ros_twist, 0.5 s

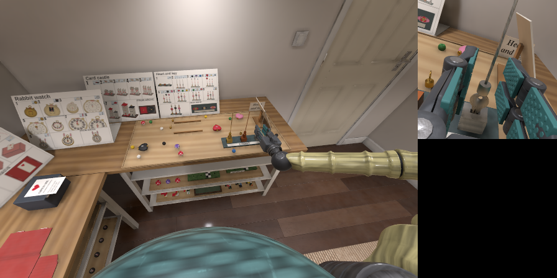R 717 -371 96, 100 2 -9, 2 -100 1, 32. Base. Head -7 45. Camera 131 -11 652, 70 -9 -71, -12 -99 0

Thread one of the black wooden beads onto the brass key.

twist: {linear: {x: -0.081, y: -0.027, z: 0.035}, angular: {x: 0.00, y: 0.13, z: -0.20}}
gripper: {position: 0.032}
cmd_vel: {linear: {x: 0.000, y: 0.000}, angular: {z: 0.000}}
head: {pan: 0.00, tilt: 0.00}
